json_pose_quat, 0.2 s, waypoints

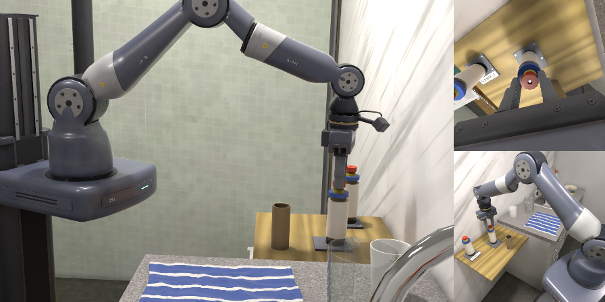R 615 222 154, 0 0 -100, 18 -98 0, 32. Base. Camera 942 -938 476, -46 86 -21, 88 47 1
{"arm": {"position": [0.615, 0.222, 0.154], "rotation": [0.000, 0.996, 0.088, -0.001], "gripper": 0.032}, "base": [0.000, 0.000, 0.000]}

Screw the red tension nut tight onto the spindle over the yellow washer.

{"arm": {"rotation": [-0.001, 1.000, 0.009, 0.003], "gripper": 0.011}}
